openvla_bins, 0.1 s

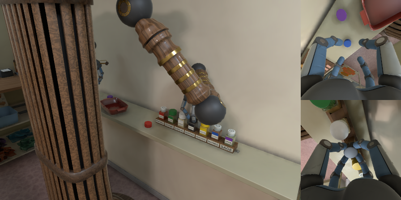R 257 102 1205, 0 92 38, 95 11 -28, 41, tips 0 -31 178, 29 -6 179, 6 30 178, -30 5 178. L -446 -151 1639, 0 92 39, 77 25 -59, 75, tips 0 47 179, 47 0 179, 0 -47 179, -47 0 179. Base. Camera 1531, 1 -92 -39

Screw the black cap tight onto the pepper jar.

128 127 128 128 128 128 55 128 128 128 129 128 128 128 129 128 127 128 128 128 128 128 128 128 128 98 128 128 128 128 128 128 128 128 128 128 128 128 128 128 128
